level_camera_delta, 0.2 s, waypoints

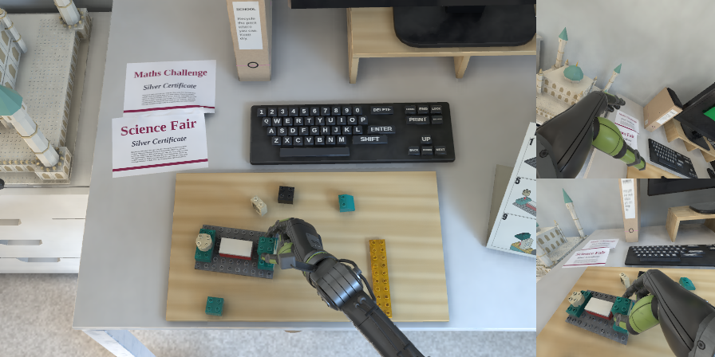R -62 1317 450, -67 74 9, 14 1 99, 16, tips 16 24 124, 15 65 125, 7 45 63, -10 43 56, -22 42 51. L -500 1003 502, 84 38 38, 43 -6 -90, 96, tips 15 12 123, 21 -106 124, 4 -106 125, -13 -107 122, -28 -104 102. Base. Camera 1395, -4 91 41, 100 5 0

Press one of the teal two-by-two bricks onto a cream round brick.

R501507499499500500485t501525492i504476491m500500500r500500500l501499501 L500500500500500500500 B500500500
